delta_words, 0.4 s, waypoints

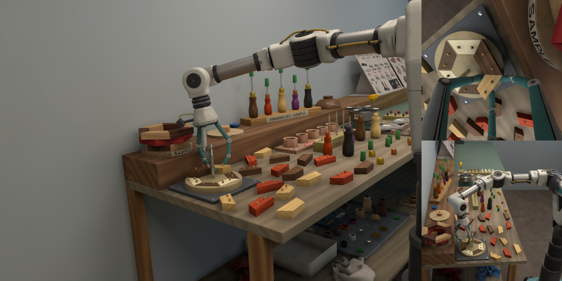R -9 355 1190, 15 99 -5, 27 0 96, 39, tips 0 -30 199, 21 13 198, -20 13 198. Base. Camera 403, -2 22 98, 100 7 0

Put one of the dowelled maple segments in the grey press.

R left 1 up 3 tipaway 0 open 4t500497500i502501500m498501501 B500500500
